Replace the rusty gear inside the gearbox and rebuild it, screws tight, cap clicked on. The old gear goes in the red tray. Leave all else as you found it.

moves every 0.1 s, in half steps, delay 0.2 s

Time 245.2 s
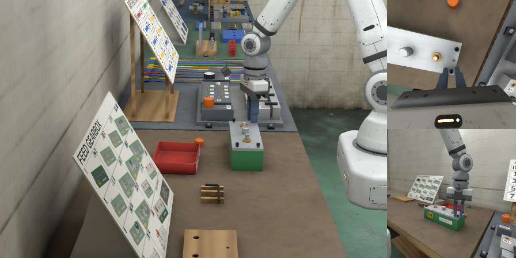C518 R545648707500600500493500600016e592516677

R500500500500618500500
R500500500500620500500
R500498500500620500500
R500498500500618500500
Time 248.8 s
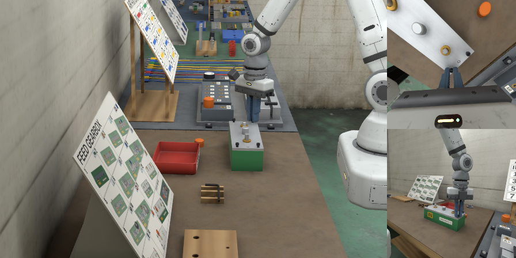C518 R545648708501600500415500553008e592516677

R496500498500380500500
R498500498498380500500
R498500498498390500500
R498500498500432500500
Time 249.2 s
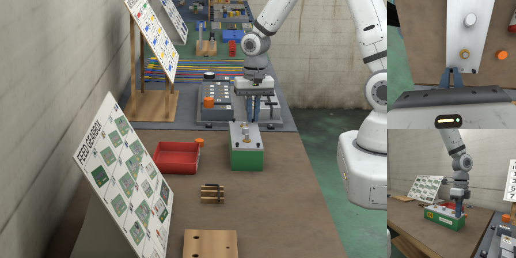C518 R545648708500600501406501466008e592516677

R500500498500476500500
hold
hold
R500500498500550502510
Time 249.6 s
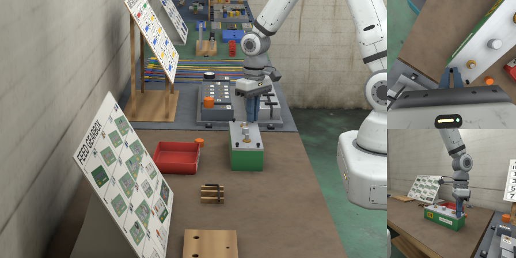C518 R545648708500600500428501431008e592516677

R500500498500600502508
R500500498498618500500
R498500498498620500500
R500500500500620500500
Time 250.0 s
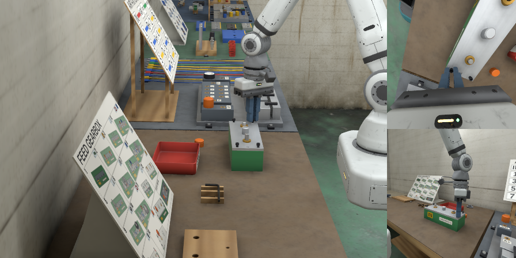C518 R545648707500600500404500471016e592516677

R500498500500620500500
R500498500500618500500
R500500500500618500500
R500500500500618500500
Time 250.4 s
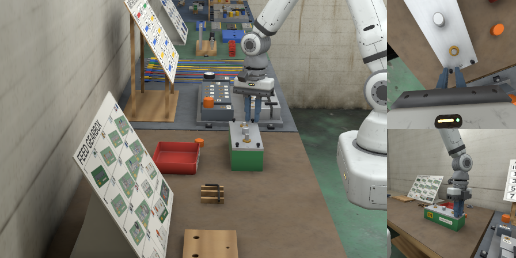C518 R545648707500600500418500557016e593516677

R500500500500620500500
R500500500500620500500
R500500500498618500500
R500500500498618500500
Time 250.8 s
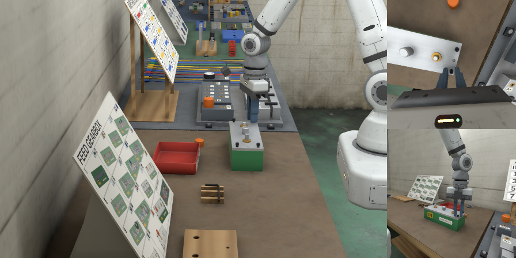C518 R545648707500600500494500600016e592516677

R500500500500618500500
R500500500500618500500
R500500500500618500500
R502500500500620500500
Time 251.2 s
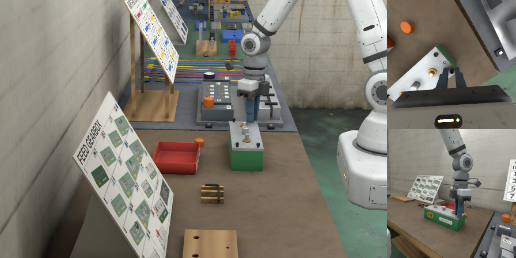C518 R545648707500600500574500568016e592516677

R500500500500620500500
R500498500500618500500
R500498500500618500500
R500500500500618500500
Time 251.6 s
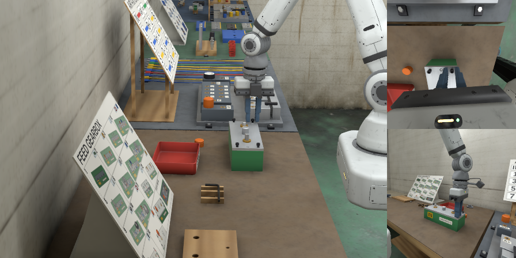C518 R545648707500600500599500484016e592516677

R500500500500618500500
R500500500500620500500
R500500500500620500500
R500500500500618500500
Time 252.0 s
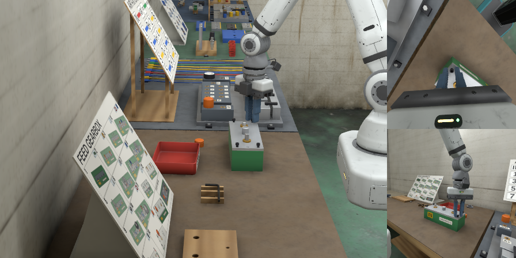C518 R545648707500600500549500413016e592516677

R500500500500602500484
R500500500502520500500
R502498500502430500500
R500498500500388500500
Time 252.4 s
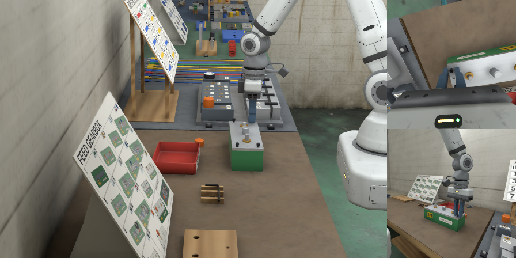C518 R545648707500600500476500403013e592516677

R500498500500380500500
R500498500500382500500
R500498502500382500500
R500498502500380500500
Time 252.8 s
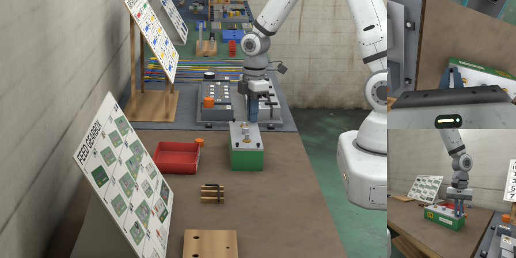C518 R545648707500600500554500416008e592516676

R500498502500380500500
R498498504500382500500
R498498504500382500500
R498498504500382500500
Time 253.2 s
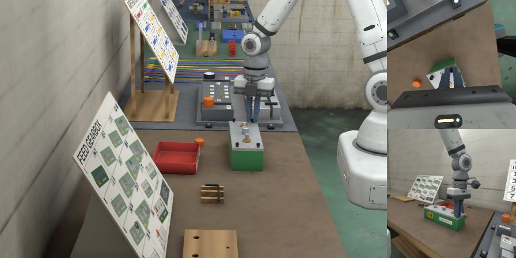C518 R545648707500600500600500490008e592516677

R496498504500382502500
R496498504502382502500
R496498502502380502500
R494498502500380502500
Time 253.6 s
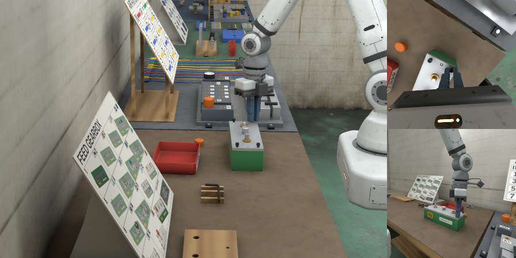C518 R546648707500600499570500571008e592516677

R494498502500382502500
R494498500500382502500
R494498500500382502500
R494498500500382502500
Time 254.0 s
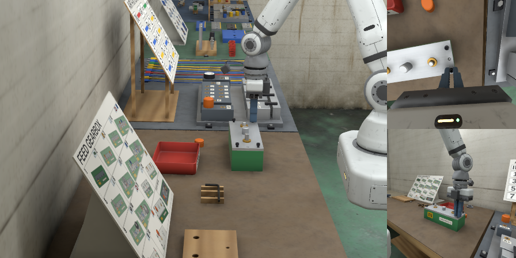C518 R546648707501600499488501599008e592516677

R494498498500380502500
R494498498500380502500
R496496498500382502500
R496496498500382502500
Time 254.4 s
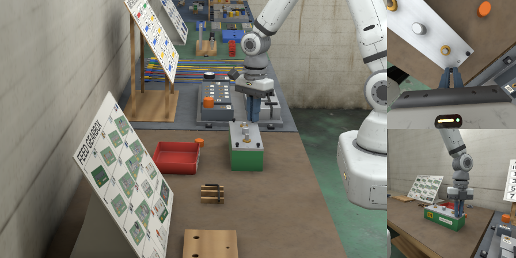C518 R545648708501600500415501552008e592516677

R498498498500382500500
R498498498500380500500
R498498498498388500500
R500498498498432500500
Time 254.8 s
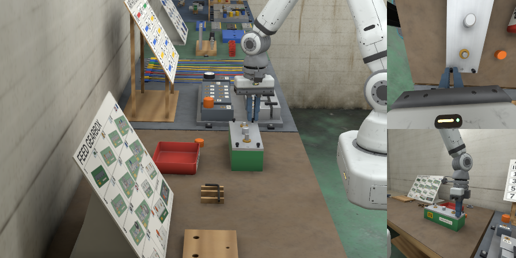C518 R545647708501600501406501467008e593515676

R500500500500476500500
hold
hold
R500502500
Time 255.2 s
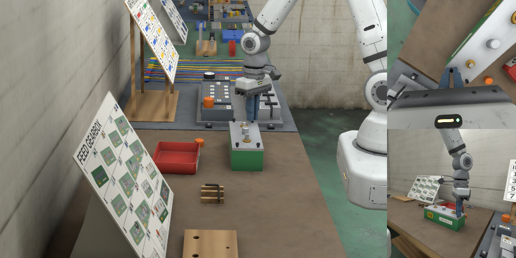C518 R545647707500600500428500431008e593515676

R500504500500500500514
hold
hold
hold
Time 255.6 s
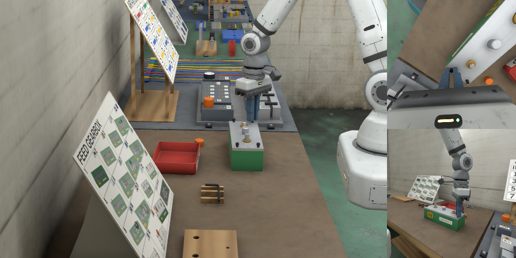C518 R545648707500600500428501431008e592516677

hold
hold
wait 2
R502488500
R502478500500502500514
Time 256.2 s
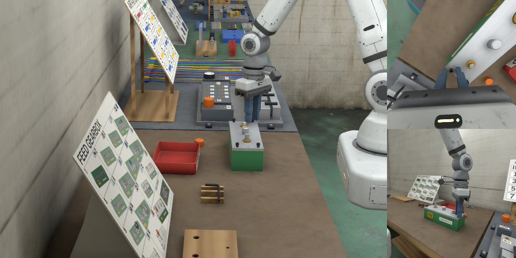C518 R545648707500600500428500431022e592516677

R500476498500508500500
R498478494500516500500
R496484486500538500500
R494488478500562500500
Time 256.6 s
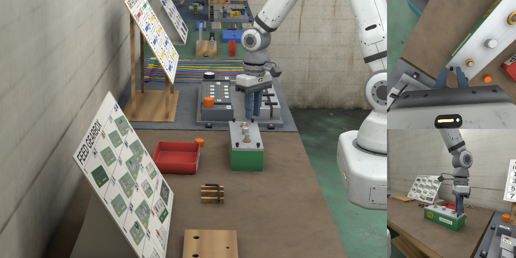C518 R545644707500600500425500434032e596514674

R490490472500578500500
R490492466500586500500
R490494464500588500500
R488496464500588500500
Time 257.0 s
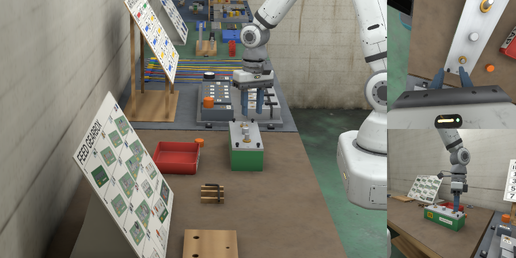C518 R543641702500600500403500477036e597513671

R488498464500588502500
R490498464500590502500
R490498462498590500500
R490500462498588500500
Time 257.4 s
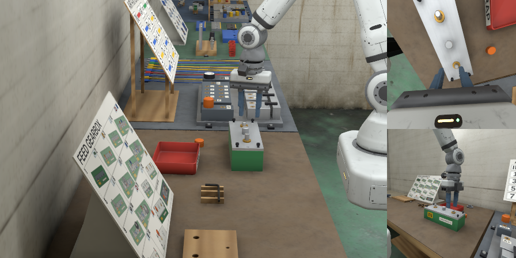C518 R541640694500600501409500542036e597512668

R488502464498588500500
R490502464500588500500
R490504470500582500500
R492506476500572500500
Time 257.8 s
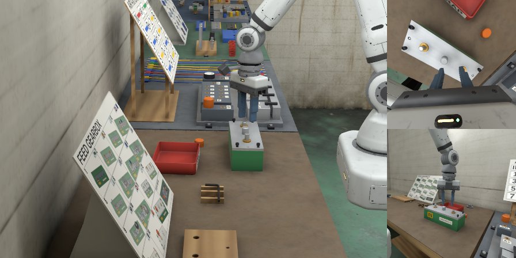C518 R539640686500600500455500589036e596512665

R496506484498550500500
R498504492498526500500
R500502498500512500500
hold
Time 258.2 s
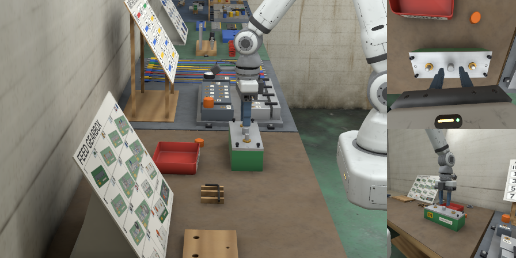C518 R537642681500600500499500600036e595512664

hold
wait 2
R500502500
R502506500
R502514500
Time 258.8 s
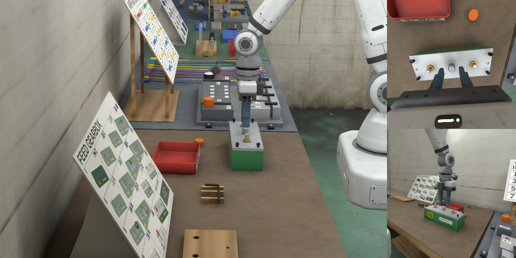C518 R537642681500600500502500600036e595513664

R502520500
R502524500
R502524500
R502516500
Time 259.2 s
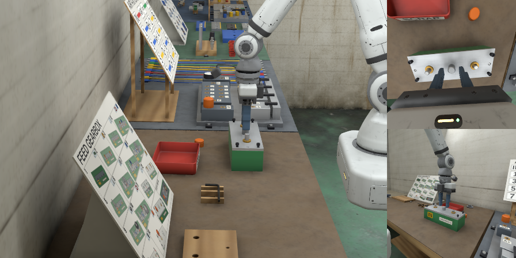C518 R538645681500600500502500600036e592514665

R500510500
hold
hold
R500498500500498502464
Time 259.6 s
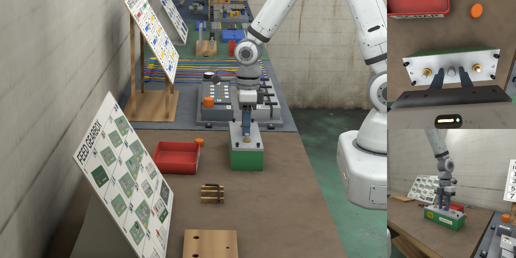C518 R538649681500600500502500600036e590515665

hold
R502500500500500500500
hold
R500500500
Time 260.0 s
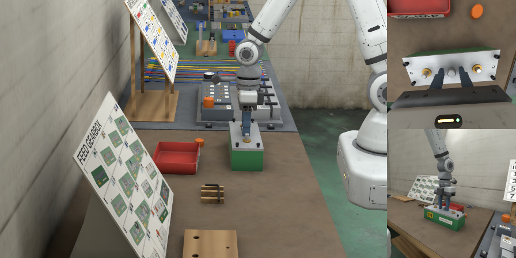C518 R538649681500600500501500600028e590515665

hold
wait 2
R500496500
R500492500
R500486500
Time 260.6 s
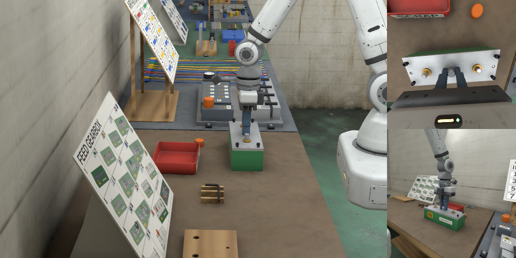C518 R538649681500600500501500600019e590515665

R500482500
R500478500
R500472500
R500470500
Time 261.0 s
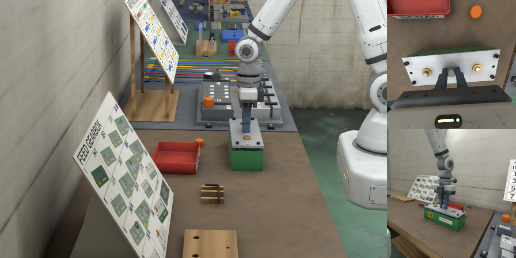C518 R538646681500600500502500600019e592513665

R500472500
R500472500
R500470500
R502472494
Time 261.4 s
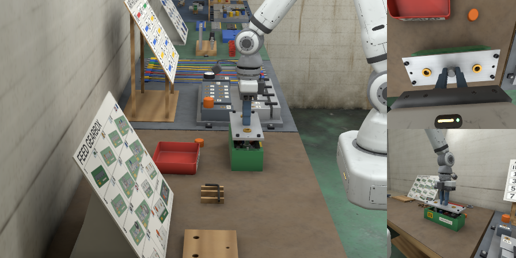C518 R538640681500600500502500600019e597512663

R500474484
R502478462
R503480438
R505482412
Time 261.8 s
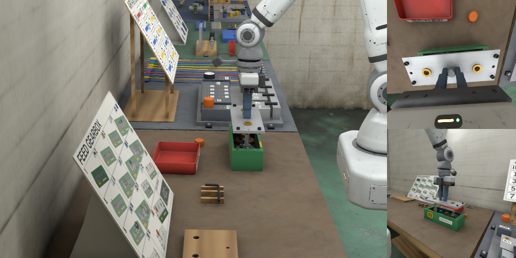C518 R538635677500600500502500600019e601510661

R505484396
R505488390
R505492388
R505496388
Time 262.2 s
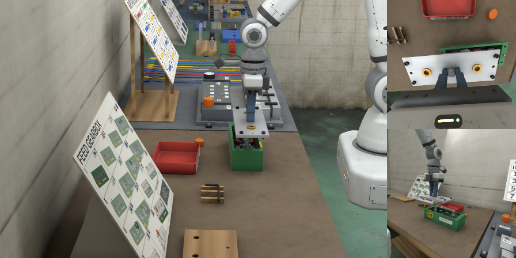C518 R539632656500600501502499600019e606509655

R505502388
R505510388
R505522392
R505538406
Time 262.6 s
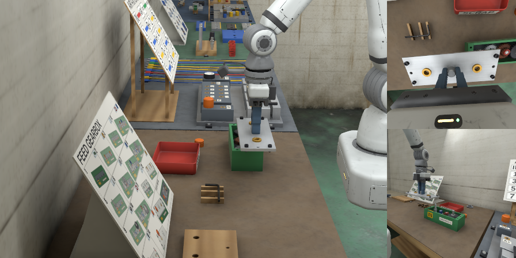C518 R540633632500600501502499600019e604509648

R505552424
R502564452
R500574476
R500576492
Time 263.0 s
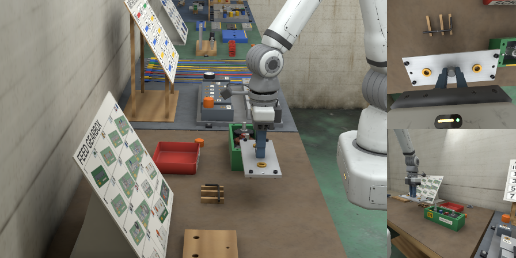C518 R541644615500600501502499600019e594513639

R500572498
R500556500
R500538502
R502522502
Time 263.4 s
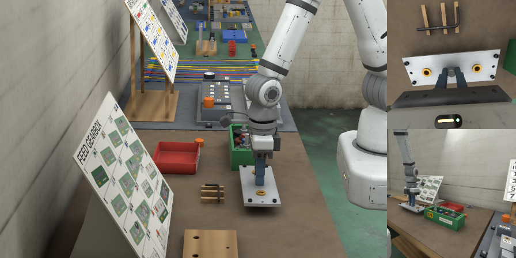C518 R541660614500600500501500600019e582520633

R502512502
hold
hold
R500502500500500500511
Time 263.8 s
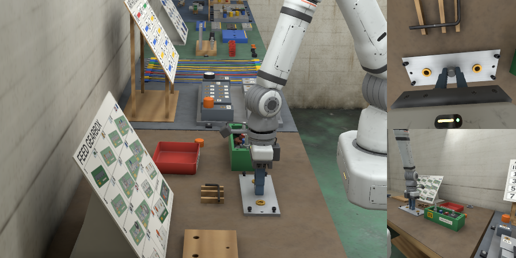C518 R541663614500600500502500600019e579522632

hold
hold
hold
hold
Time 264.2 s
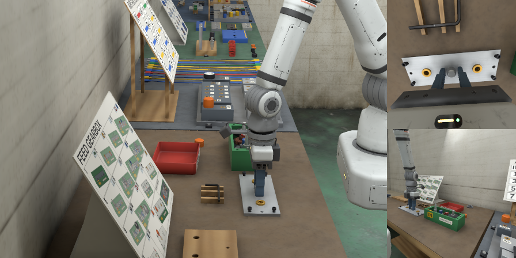C518 R541664614500600500502500600030e579522632

hold
R500490500
R500480500
R502470500
R500464500500500500503
R500460506500504500500
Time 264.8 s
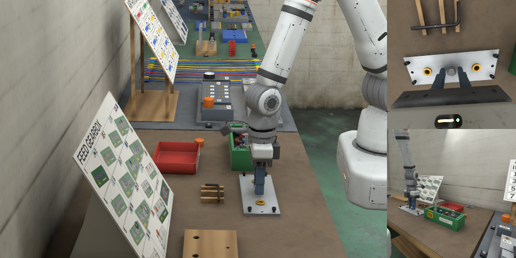C518 R541661614500600500502500600030e582520633

R500458514500508500500
R500456536500514500500
R497454558500520500500
R495454580500524500500
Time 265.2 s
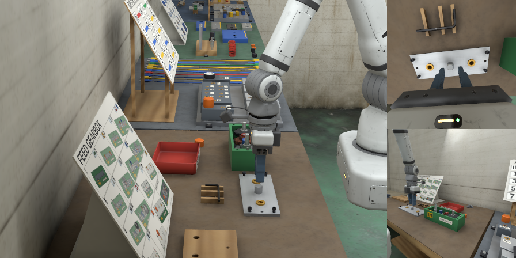C518 R541652617500600500506500600033e590515638

R495456594500524500500
R497460600500524500500
R497466602502524500500
R495474602502524500500
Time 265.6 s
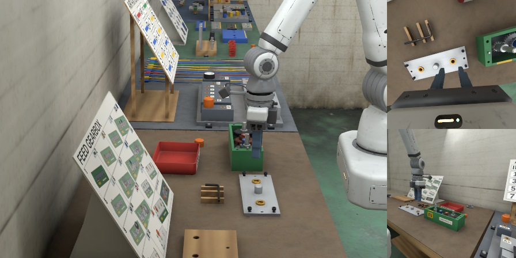C518 R540642635500600499523501597033e599511649

R495482602502524498500
R495490604502524498500
R495498604502524500500
R497508602502524500500
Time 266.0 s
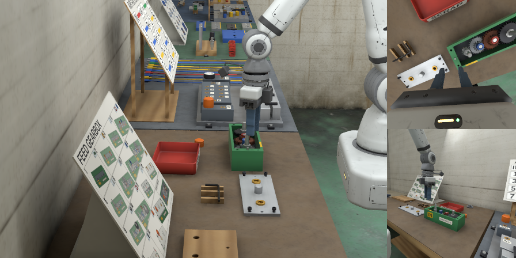C518 R539637657500600499541501591033e602510656

R495516600502524500500
R495528588502524500500
R497536570502522500500
R498540544502516500500
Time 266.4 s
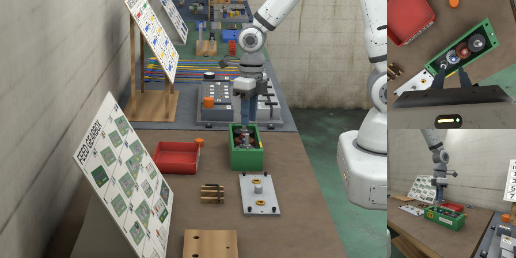C518 R538639678500600499557501582033e597512663

R498538522502510500500
R498530508
R500520502
hold
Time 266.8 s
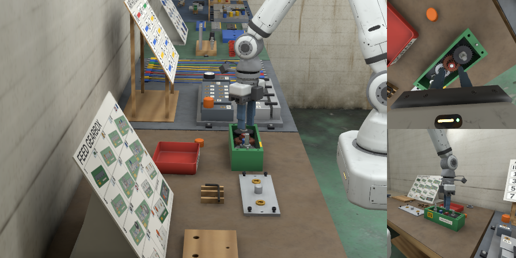C518 R538647686500600500565500576033e590515668

hold
R500500500
hold
hold
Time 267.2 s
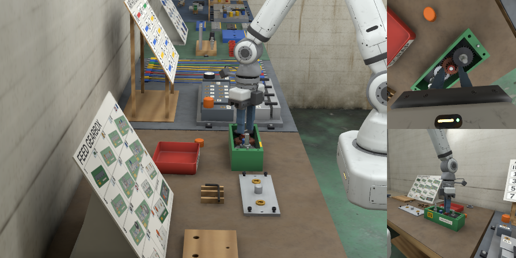C518 R538649687500600500565500576033e589515668

hold
R500502500
R500506500
R500512500500502500500
R500514500
R498512500
R500508500
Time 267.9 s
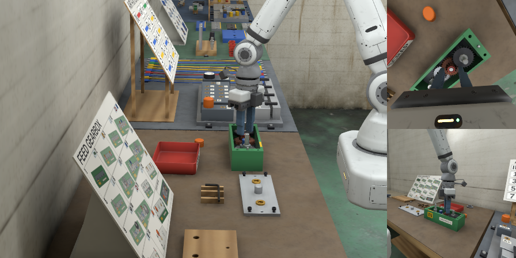C518 R538651687500600500566500575033e587516669

hold
hold
R500500500500500500467
hold
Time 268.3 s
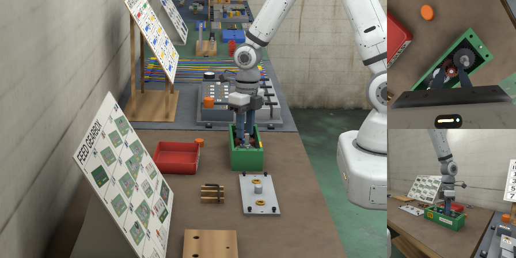C518 R538652687500600500566500575033e586517669

hold
R500500500
hold
hold
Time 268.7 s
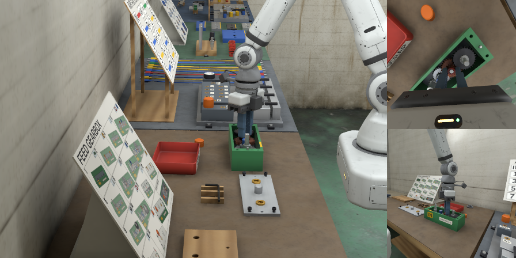C518 R538652687500600500566500575019e586517669

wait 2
R500494500
R500486500
R500474500
R500464500
R504460502
